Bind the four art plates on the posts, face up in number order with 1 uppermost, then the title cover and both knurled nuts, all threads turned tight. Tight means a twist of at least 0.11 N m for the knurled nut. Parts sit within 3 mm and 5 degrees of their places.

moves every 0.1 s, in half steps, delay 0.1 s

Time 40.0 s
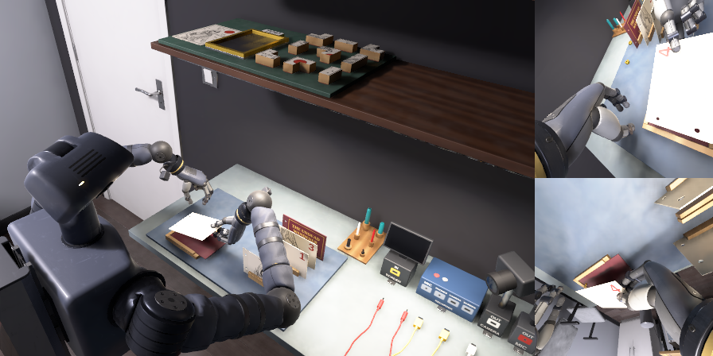C535 R464724504412529537524595481000t515542624i524553625m506554625r490543556l478542551e515707415 L445726541500600500401500489032t515477625i524430625m506430625r490460567l479461559e343683525

hold
hold
hold
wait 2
R500510506500502500500
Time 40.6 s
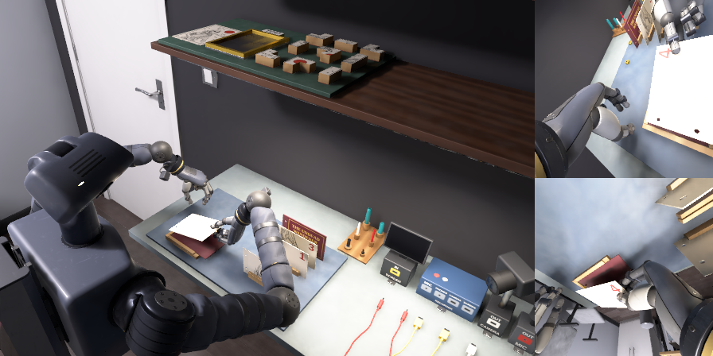C535 R464724504412530536524595481000t515542624i524553625m506554625r490543556l478542551e514707415 L445726541500600500401500489032t515477625i524430625m506430625r490460567l479461559e343683525

R500520511499504501500
R500522508
R502516504
R501508501
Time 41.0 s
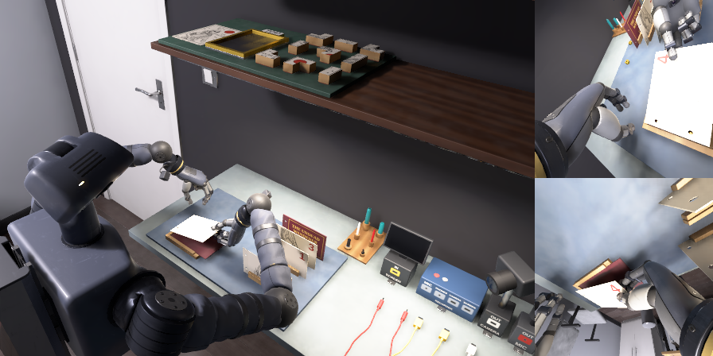C535 R464728506412530538523595480000t515542624i524553625m506554625r490543556l478542551e513708415 L445726541500600500401500489032t515477625i524430625m506430625r490460567l479461559e343683525

R500502500
hold
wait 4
R499504499
R499508499
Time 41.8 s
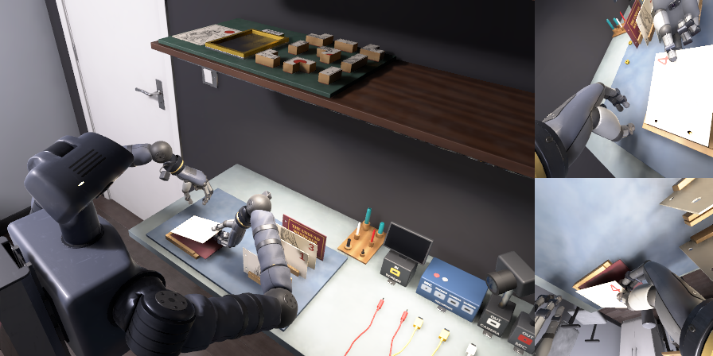C535 R464729506412530538523595480000t515542624i524553625m506554625r490543556l478542551e513709415 L445726541500600500401500489032t515477625i524430625m506430625r490460567l479461559e343683525

R499510499
R500512500
R500512500
R500510500
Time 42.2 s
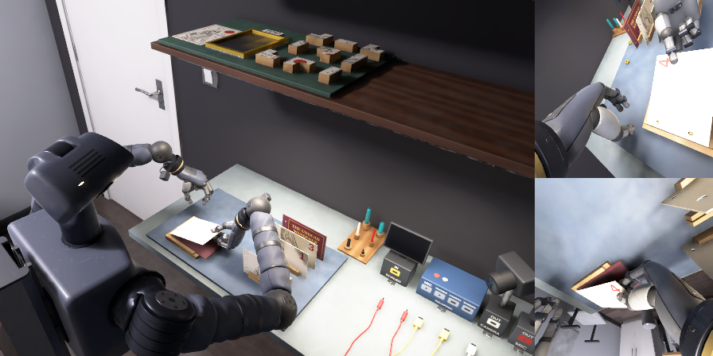C535 R464731506412530538523595480000t515542624i524553625m506554625r490543556l478542551e513710415 L445726541500600500401500489032t515477625i524430625m506430625r490460567l479461559e343683525

R501506499
hold
hold
R499500499
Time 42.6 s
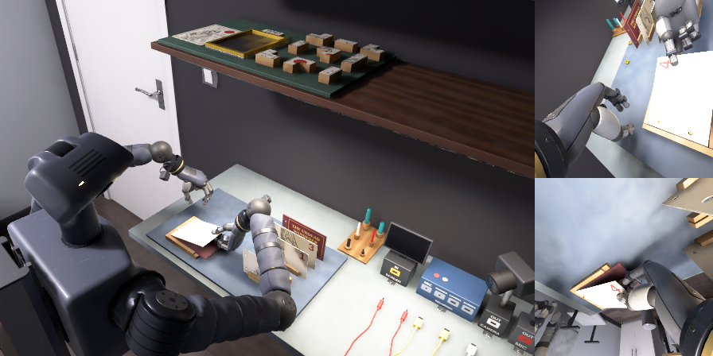C535 R464732506412530538523595480000t515542624i524553625m506554625r490543556l478542551e512710415 L445726541500600500401500489032t515477625i524430625m506430625r490460567l479461559e343683525

hold
R500500500
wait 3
R500502500493500493500t501510497i499495499m500495498
R500504500487500485500t499500500i500499500m500499500
R501506499485500481500t500499500i500501500m500501500
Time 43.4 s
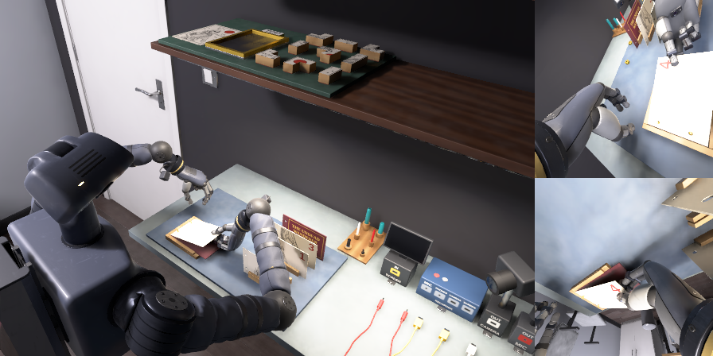C535 R464733506413532537525594478000t515542624i524554625m506554625r490543556l478542551e512709416 L445726541500600500401500489032t515477625i524430625m506430625r490460567l479461559e343683525

R504508496484500479500t500498499i500503499m500503499
R510508493481500477500t500497499i500504499m500504499e501466525
R514510488482500475500t500494500i500506500m500505500r500499502l500499501
R521510484485500481500i500504501r500496503l501497503
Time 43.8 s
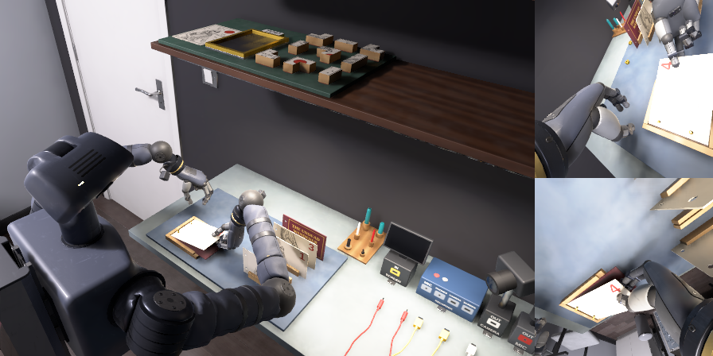C535 R465735505419550532539586466002t515539624i524556624m506557625r490543556l478542551e512704421 L445726541500600500401500489032t515477625i524430625m506430625r490460567l479461559e343683525

R522506482491500489500t500494501i500504501m500504500r500498506l500499504
R519484485499498499500t500495500i500503500m500503500r500499504l501499503
R509458490506498505500i500503500r500500503l501500505
R503430494510500512500r500501504l501499504e529468486
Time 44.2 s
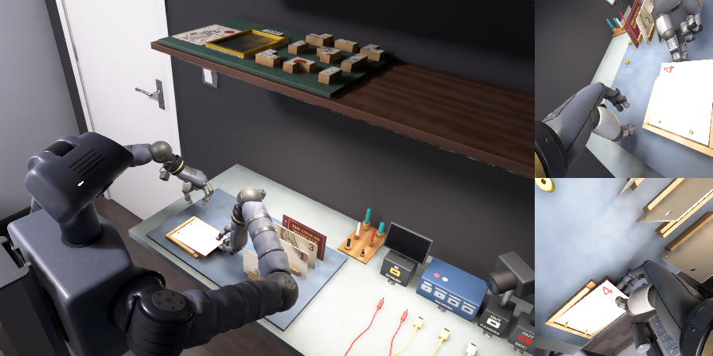C535 R470736501424559528547579461014t515533624i524561625m506562625r490541561l478540555e514701421 L445726541500600500401500489032t515477625i524430625m506430625r490460567l479461559e343683525

R499408499516500518500l500499504e532460486
R499398501518498519500r500500502l500500502e525468488
R504398498521496519500r500500502
R521410492526494513500r500499501
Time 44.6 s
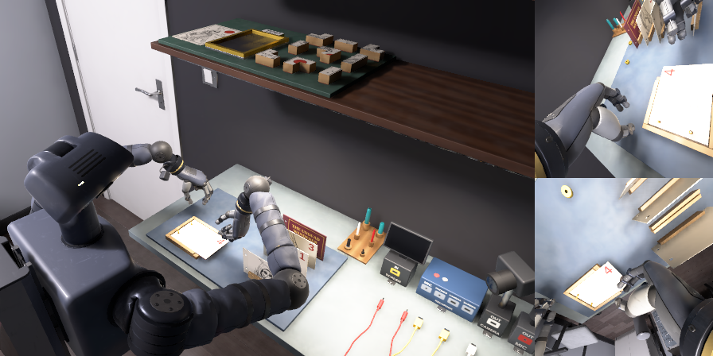C535 R470717501418547533538588470017t515531624i524563625m506563625r490541565l478539559e519694418 L445726541500600500401500489032t515477625i524430625m506430625r490460567l479461559e343683525

R540428486531494504500
R556454481534494496500
R564478478534494490500
R568492479532492486500
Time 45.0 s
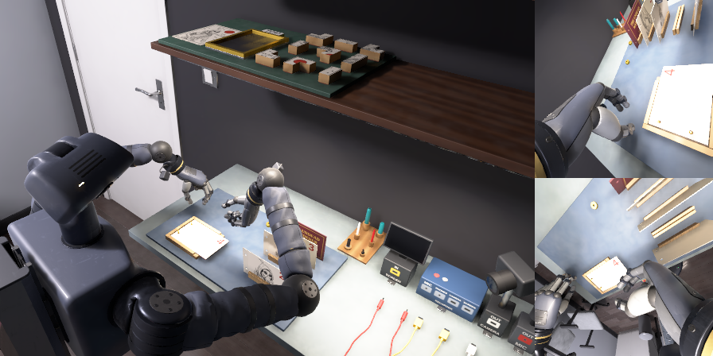C535 R477701499415536539535593492017t515531624i524563625m506563625r490540566l479539560e525692410 L445726541500600500401500489032t515477625i524430625m506430625r490460567l479461559e343684525

R570500477532492483500e517520440
R570502477533494482500
R568502476532494483500
R570500477532494483500
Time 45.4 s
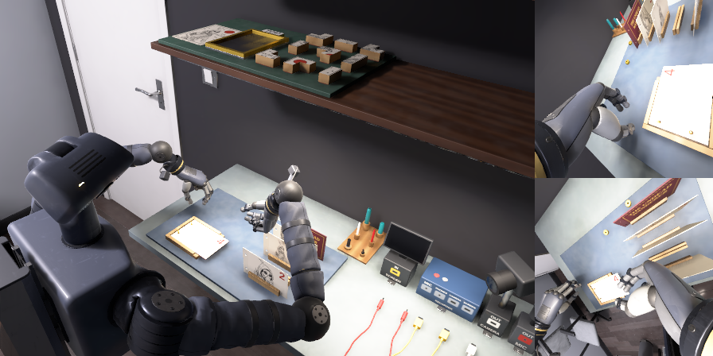C535 R493700494417536543546587516017t515531624i524563625m506563625r490540566l479539560e530696397 L445726541500600500401500489032t515477625i524430625m506430625r490460567l479461559e343683525

R570502477532494483500
R568502476532494483500
R570500477532494483500
R571500476533494482500
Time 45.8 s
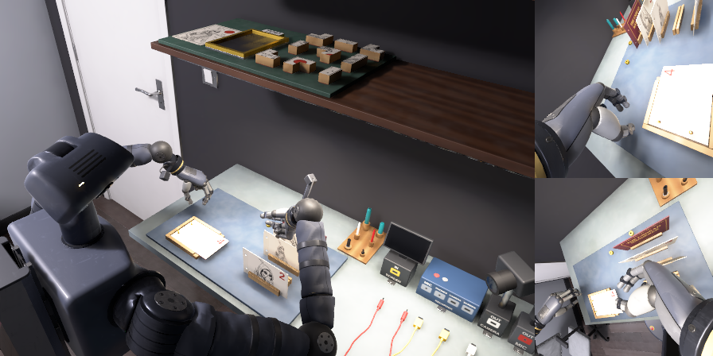C535 R508700489419535547555574538017t515531624i524563625m506563625r490540566l479539560e531699383 L445726541500600500401500489032t515477625i524430625m506430625r490460567l479461559e343684525

R571502476533494482500
R568502476532494483500
R570502477532494483500
R570502477532494483500
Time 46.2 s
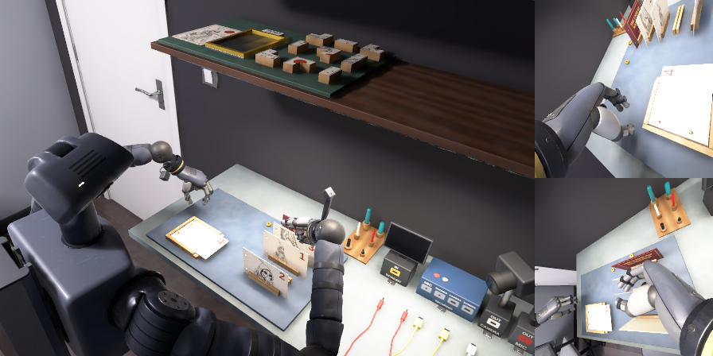C535 R523700484422534552561554557017t515531624i524563625m506563625r490540566l479539560e530703371 L445726541500600500401500489032t515477625i524430625m506430625r490460567l479461559e343684525

R570502477532494483500
R570502477533494482500
R568504479533494482500
R566514479532494483500
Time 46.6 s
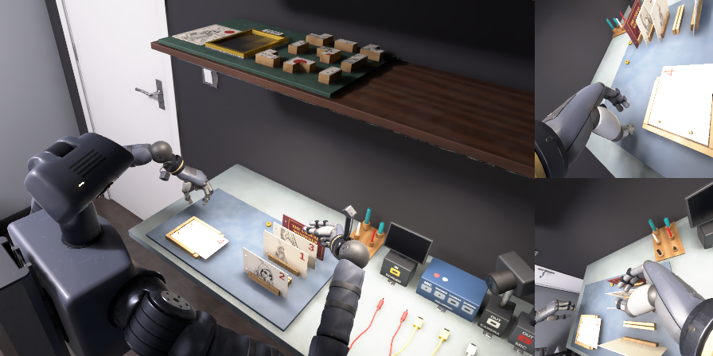C535 R539700479423531556564530571017t515531624i524563625m506563625r490540566l479539560e528707366 L445726541500600500401500489032t515477625i524430625m506430625r490460567l479461559e343683525

R560528482532494483500
R545556492528494485500
R524582503521496489500
R502594510511498494500
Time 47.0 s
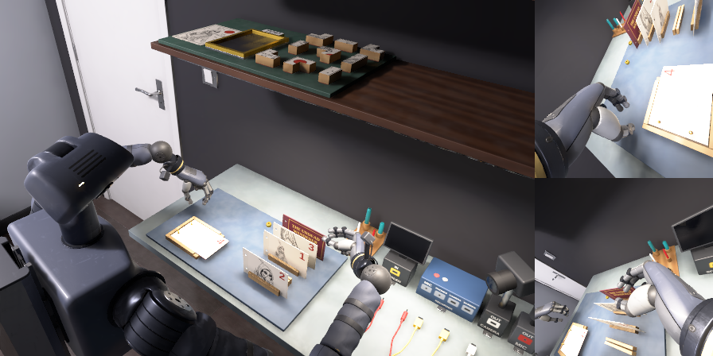C535 R552707476424527559563505578017t515531624i524563625m506563625r490540566l479539560e524714369 L445726541500600500401500489032t515477625i524430625m506430625r490460567l479461559e343683525

R485588513
R484566512
R488542508
R494520503
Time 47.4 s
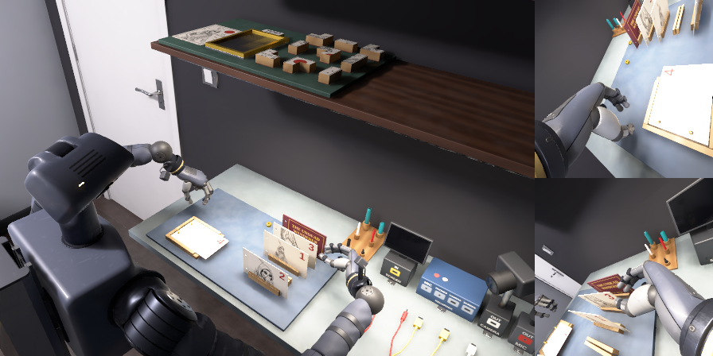C535 R551725478424525560562500578017t515531624i524563625m506563625r490540566l479539560e518722373 L445726541500600500401500489032t515477625i524430625m506430625r490460567l479461559e343683525

R499506501
hold
hold
hold
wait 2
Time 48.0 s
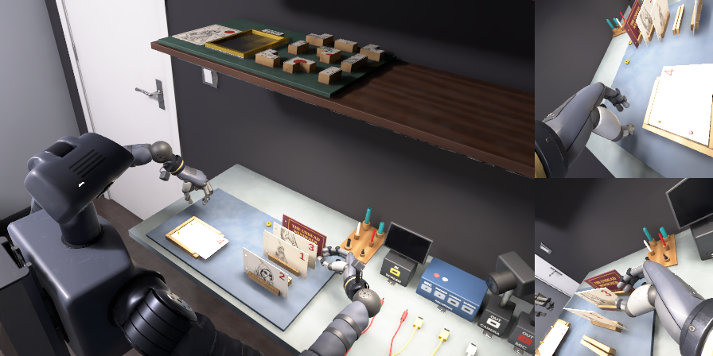C535 R550728479424526560562500578017t515531624i524563625m506563625r490540566l479539560e517723373 L445726541500600500401500489032t515477625i524430625m506430625r490460567l479461559e343684525

R486506509e497502497
R471512520e493508499
R466514523
R471510520
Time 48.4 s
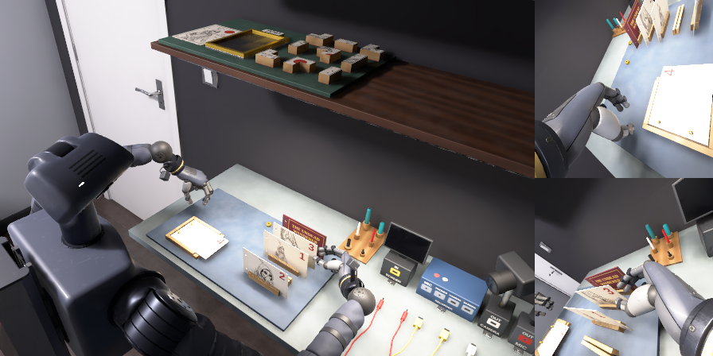C535 R546729482424526560562500578017t515531624i524563625m506563625r490540566l479539560e516723373 L445726541500600500401500489032t515477625i524430625m506430625r490460567l479461559e343684525

R482506511
hold
hold
Rt500503500i500497500m500496500
Rt500504500i500496500m500495500
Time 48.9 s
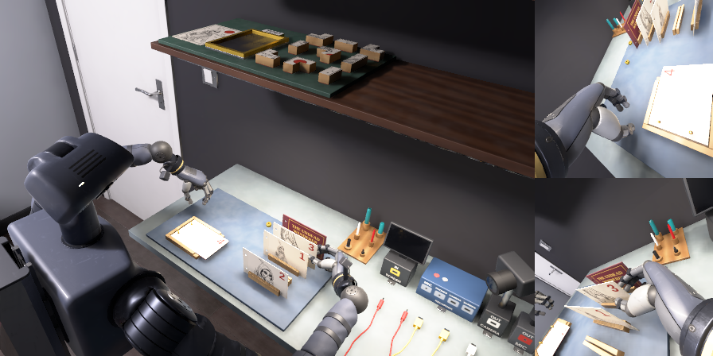C535 R543730483424526560562500578017t515531624i524563625m506563625r490540566l479539560e515725373 L445726541500600500401500489032t515477625i524430625m506430625r490460567l479461559e343684525

Ri500496500m500495500
Rt500504500i500495500m500495500
Rt500503500i500495500m500495500
Rt500503500i500495500m500495500
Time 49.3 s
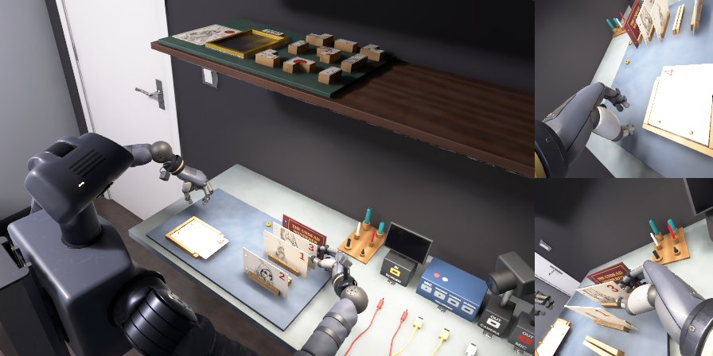C535 R543730483424526560562500578008t515535624i524559625m506558625r490540566l479539560e515725373 L445726541500600500401500489032t515477625i524430625m506430625r490460567l479461559e343684525

Rt500503500i500495500m500500499
Rt500504500i500495500
Ri499500499
Rt500504500i499500499
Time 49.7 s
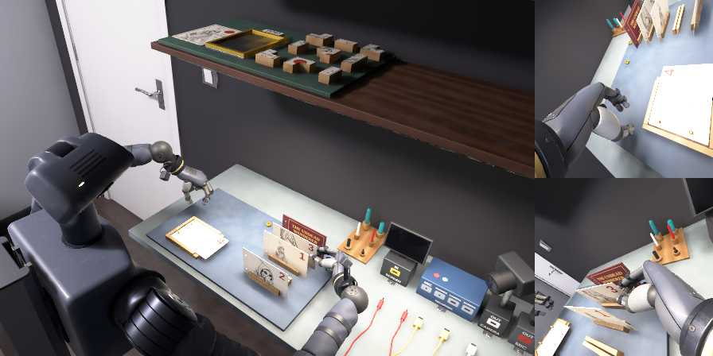C535 R543730484424526560562500578002t515539624i525554626m506556625r490540566l479539560e515725374 L445726541500600500401500489032t515477625i524430625m506430625r490460567l479461559e343684525

Rt501500500i499496499
Rt501506498i499492499m500496499r500500499l500500499
Rt502513495i498489497m500493497r500500497l501500497
R499496499t502518492i497487495m499491496
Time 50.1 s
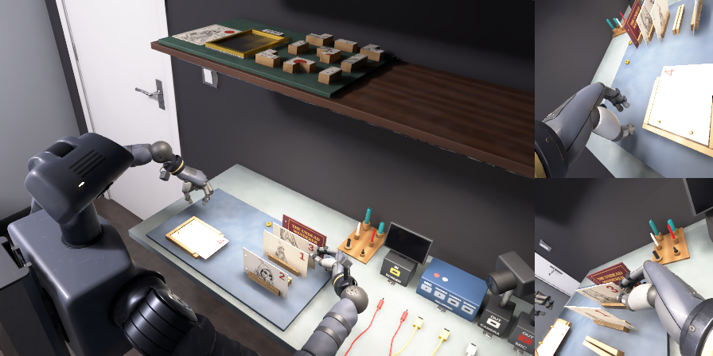C535 R543730484424526560562500578000t515541624i525554626m506556625r490540565l479539559e515725373 L445726541500600500401500489032t515477625i524430625m506430625r490460567l479461559e343684525

R497480500r500500497
R499460499i496487495r500500497l501500498
R499428499l501500498
R501410496t502518493i496488495r500500497l500500498
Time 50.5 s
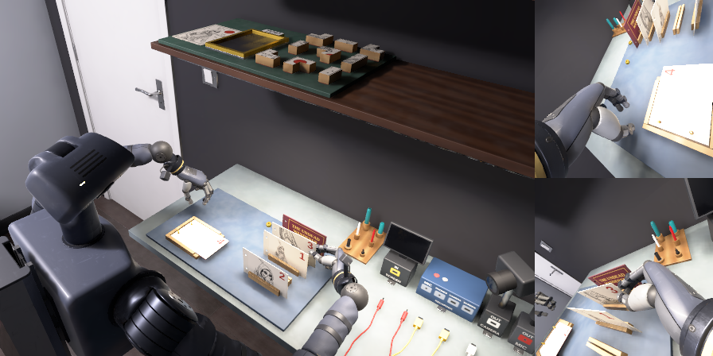C535 R543727484424526560562500578000t515542623i525552626m506554624r490540562l479539556e516724373 L445726541500600500401500489032t515477625i524430625m506430625r490460567l479461559e343684525

R500402500r500500497l500500498
R494400503497500503500
R476414505488502508500r500501498l500501498
R458436507479502514500e532452486
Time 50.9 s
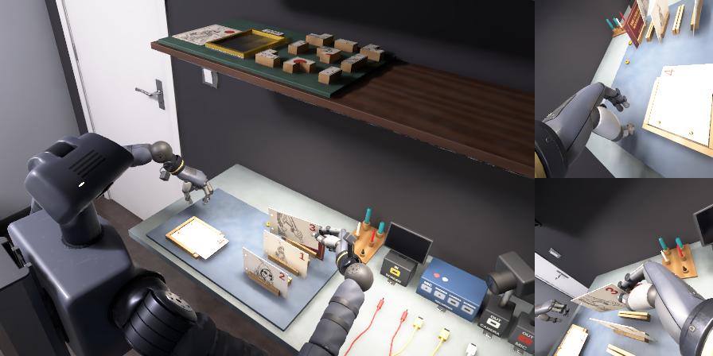C535 R542706484424526560562501578000t515542624i525551626m506555625r490540559l479539554e522717371 L445726541500600500401500489032t515477625i524430625m506430625r490460567l479461559e343684525

R449462511472502518500e527458492
R448484512471504520500t503518492m500492496r499501499l500501499
R444496514470504521500
R444500514470504521500
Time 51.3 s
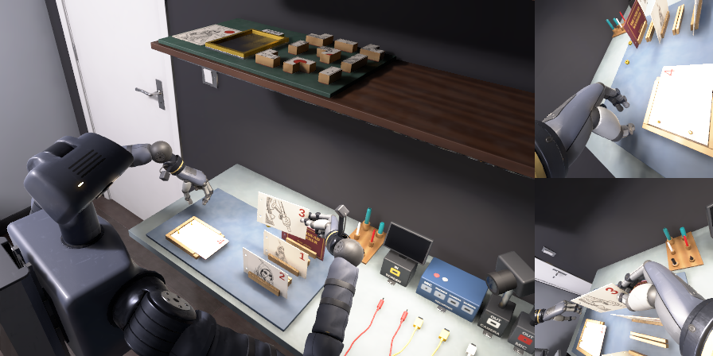C535 R532697486422528557563523575000t515542624i525551626m506555625r490541557l479540552e527708370 L445726541500600500401500489032t515477625i524430625m506430625r490460567l479461559e343684525

R445500512470504518500r500501499l500501499
R445502512470504518500
R445500512468504520500
R444500514470502521500
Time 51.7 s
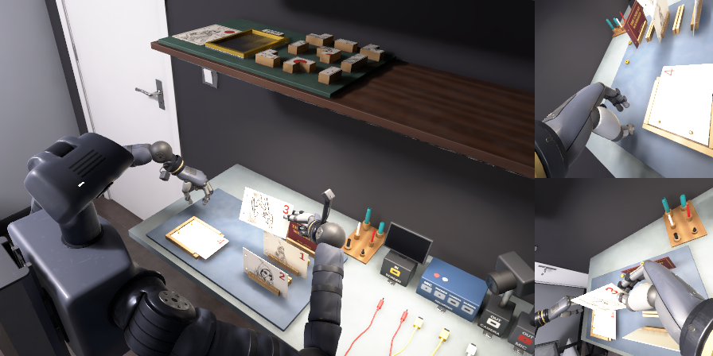C535 R520697488420529553560548564000t515542623i525552626m506555625r490542556l478542551e530704374 L445726541500600500401500489032t515477625i524430625m506430625r490460567l479461559e343683525

R444502514471502520500
R442502512470504518500
R444500511470504518500
R445500512468504520500
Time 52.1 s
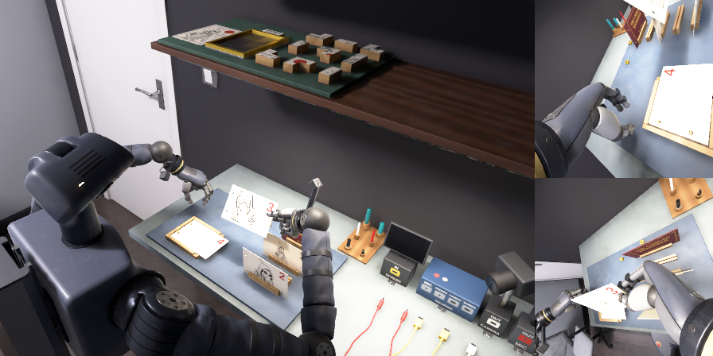C535 R508698491417528548552570549000t515542623i525552626m506555625r490542556l478542551e531701382 L445726541500600500401500489032t515477625i524430625m506430625r490460567l479461559e343683525

R445502512468502520500
R444502514471502520500
R444502514471504520500
R445502512470504518500
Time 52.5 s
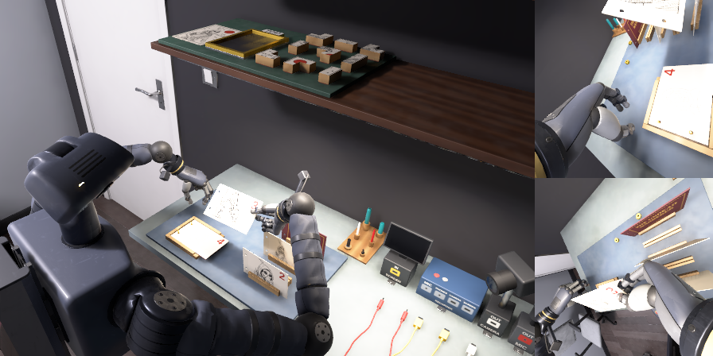C535 R495698494414527544542586530000t515542623i525552626m506555625r490542556l478542551e530699392 L445726541500600500401500489032t515477625i524430625m506430625r490460567l479461559e343683525

R445504512470504518500
R442506512470504518500
R440516515470504518500t504518492r500501500
R438528517468504517500
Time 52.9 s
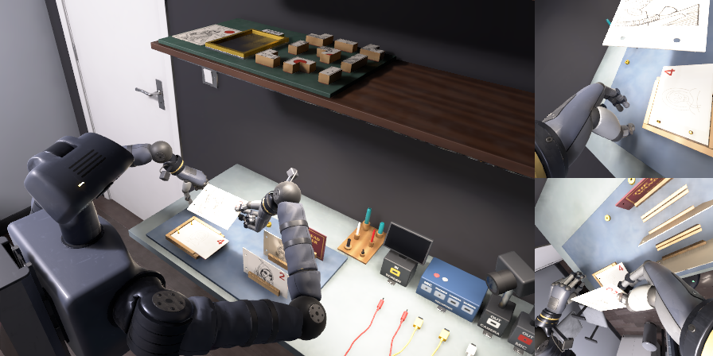C535 R483699496412524541530595507000t515542623i525551626m506555625r490542556l478542551e527697402 L445726541500600500401500489032t515477625i524430625m506430625r490460567l479461559e343683525

R440550518471504511500
R443570518476504505500
R455580516484502499500e477522519
R468578514491502495500e481520512
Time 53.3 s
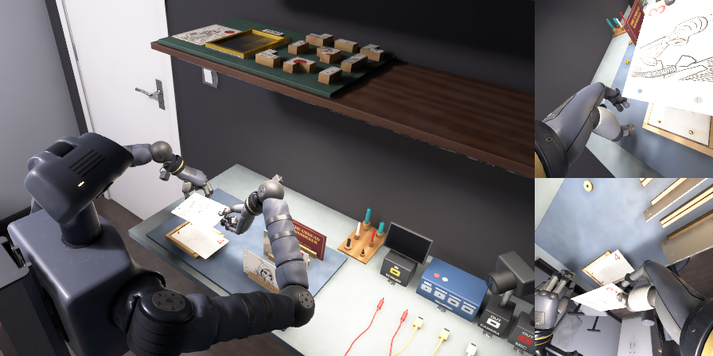C535 R470709500411525539521597486000t515542623i525552626m506555625r490543556l478542551e521700411 L445726541500600500401500489032t515477625i524430625m506430625r490460567l479461559e343683525

R481560509494502495500e486518506
R487540505e490512505
R494520503
hold
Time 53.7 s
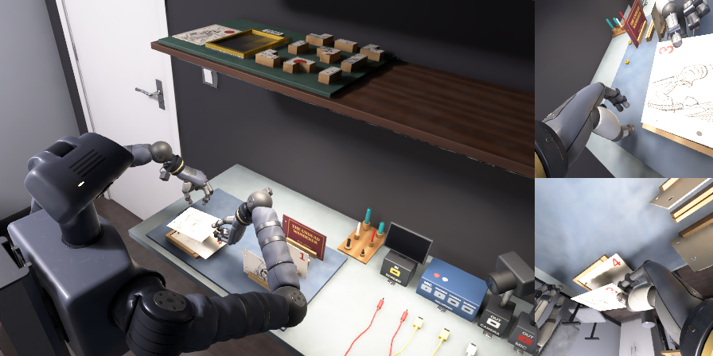C535 R465723502412529538524595481000t515542623i525552626m506555625r490543556l478542551e518704413 L445726541500600500401500489032t515477625i524430625m506430625r490460567l479461559e343683525

R501500499
hold
hold
hold
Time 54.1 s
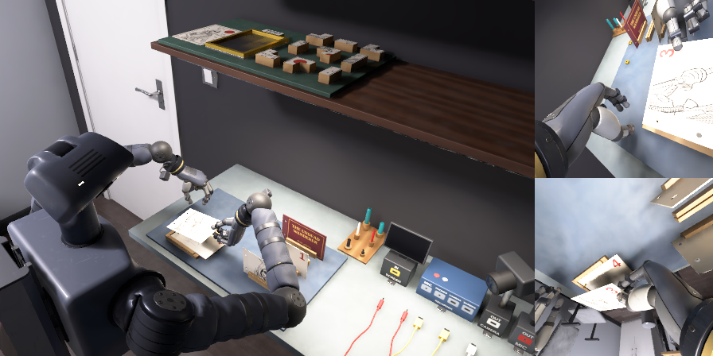C535 R465724503412529538524595481000t515542623i525552626m506555625r490543556l478542551e518704413 L445726541500600500401500489032t515477625i524430625m506430625r490460567l479461559e343683525

hold
R504510504486504498500
R507522510474506498500
R505524510479504499500
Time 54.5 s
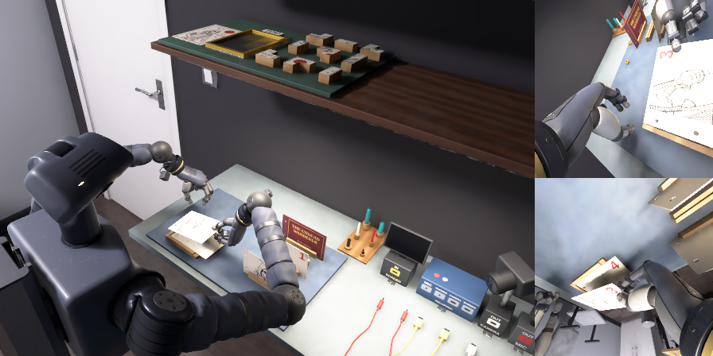C535 R465725503413533538524593474000t515542623i525552626m506555625r490543556l478542551e517703414 L445726541500600500401500489032t515477625i524430625m506430625r490460567l479461559e343683525

R504520504490502499500
R503512500496502499500
hold
R500500500
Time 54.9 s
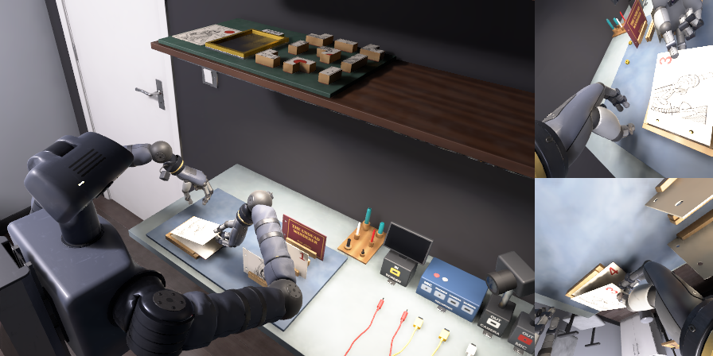C535 R466729504414536536524591466000t515542623i525552626m506555625r490543556l478542551e516703417 L445726541500600500401500489032t515477625i524430625m506430625r490460567l479461559e343683525

hold
hold
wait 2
R500502500
R500506500
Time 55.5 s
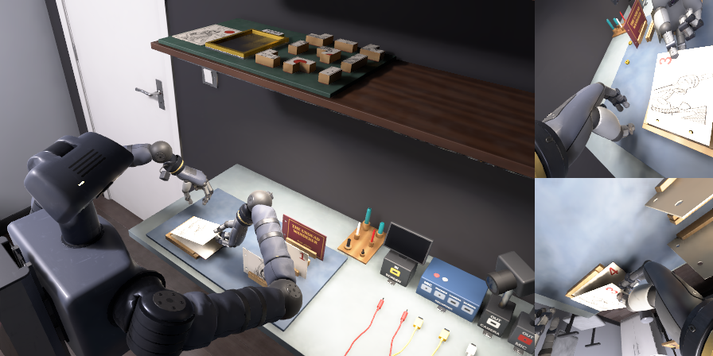C535 R466729504414536537524591466000t515542623i525552626m506555625r490543556l478542551e516703417 L445726541500600500401500489032t515477625i524430625m506430625r490460567l479461559e343683525

R500510500
R500510500
R500508500
R500508500
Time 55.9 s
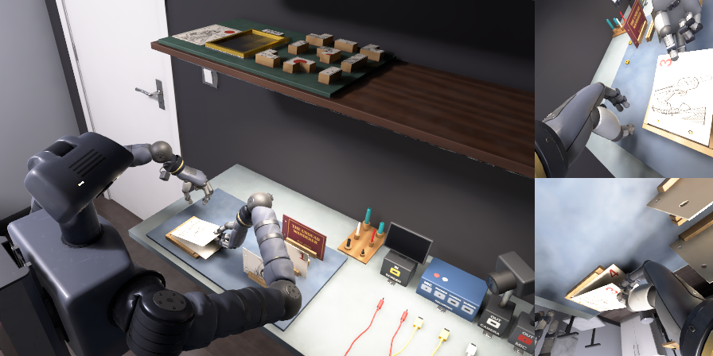C535 R466731504414536537524591466000t515542623i525552626m506555625r490543556l478542551e515703417 L445726541500600500401500489032t515477625i524430625m506430625r490460567l479461559e343683525

Rt504518493i496488495
hold
hold
hold
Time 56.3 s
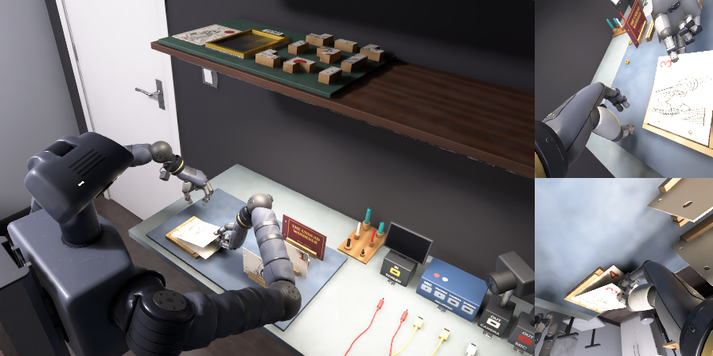C535 R466732504414536537524591466000t515542624i525552626m506555625r490543556l478542551e515704417 L445726541500600500401500489032t515477625i524430625m506430625r490460567l479461559e343683525

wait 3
R500502500494500492500t502509497i498494498m500496498
R500504500488500484500t500500499i500499500m500499500
R500506500485500481500t500499500i500502500m500501500
R501508499482500478500t500497500i500503500m500502500
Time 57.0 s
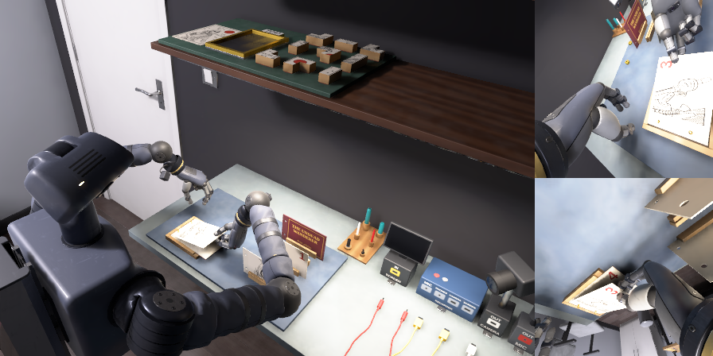C535 R466733504417543535529588462000t515541624i525552626m507556625r490543556l478542551e515702419 L445726541500600500401500489032t515477625i524430625m506430625r490460567l479461559e343683525

R507510495481500477500t500497500i501507501m500504499
R511510491481500477500t500495500i500508499m500505499r500499502l500499501
R518510484485500481500t500495500i499506499m500505500r500500504l500500503
R520504481r500499504l500499504
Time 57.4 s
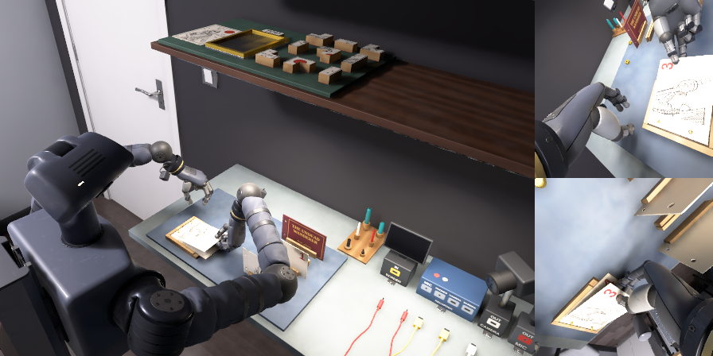C535 R468736503425560528543576451006t515537624i526558626m507560624r490543556l478542551e512696425 L445726541500600500401500489032t515477625i524430625m506430625r490460567l479461559e343683525

R518482487503498500500t500495501i499504500m500503501r500497504l501497504
R510452493512496508500m500501500r500498504l501498505
R500424497519496515500r500498504l500500503e527480479
R494406500525494520500t500499500r500500502l500500503e536466473
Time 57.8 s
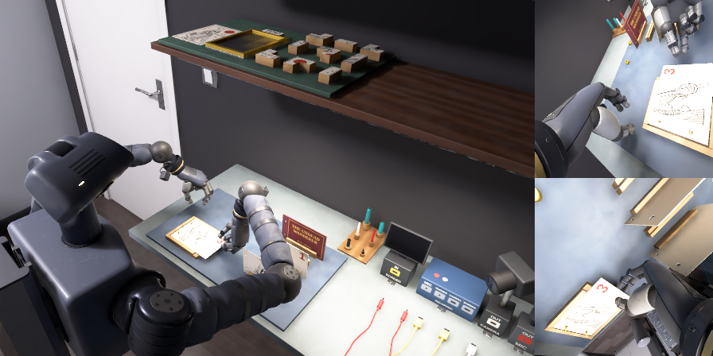C535 R471732500426561527545575452017t515532625i524563625m507564625r490540562l478539556e515695423 L445726541500600500401500489032t515477625i524430625m506430625r490460567l479461559e343683525

R496398502529494521500r500500502e533468473
R500402497531494520500e527482471
R511420485532492513500r500500502l501500501
R525438476534490504500
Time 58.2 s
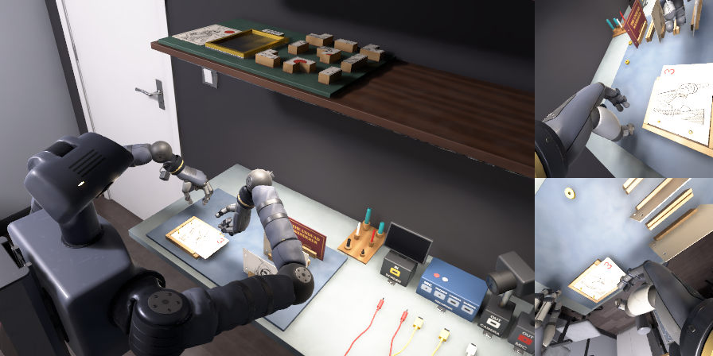C535 R470710500417543535534589471018t515531625i524564625m507563625r490540565l478539559e522689417 L445726541500600500401500489032t515477625i524430625m506430625r490460567l479461559e343683525

R537460466535490497500
R544478459535492491500e527524430
R549492456532494486500
R552498453532494483500
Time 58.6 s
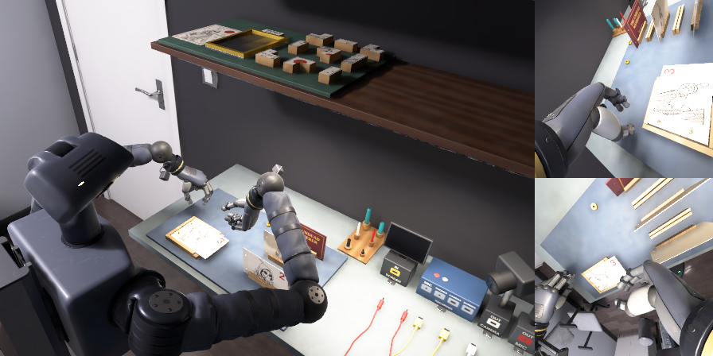C535 R477700494415535540537593497018t515531625i524564625m507563625r490540566l479539560e529691404 L445726541500600500401500489032t515477625i524430625m506430625r490460567l479461559e343684525

R552500453532492483500
R552502453532492483500
R552502453532494483500
R550502454533494482500
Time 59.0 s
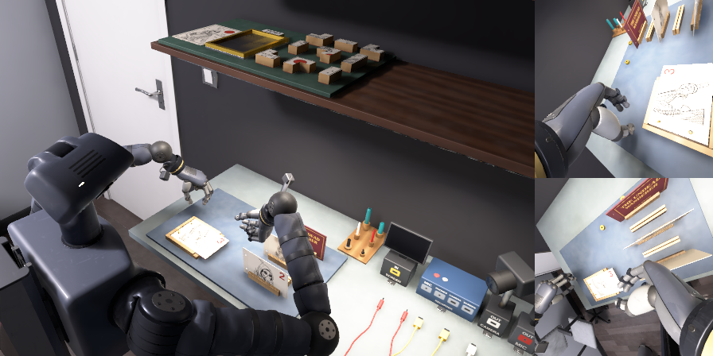C535 R489700484417536544548585521018t515531625i524564625m507563625r490540566l479539560e533695385 L445726541500600500401500489032t515477625i524430625m506430625r490460567l479461559e343684525

R549500453533494482500
R550500451532494483500
R552502453532494483500
R552502453532494483500
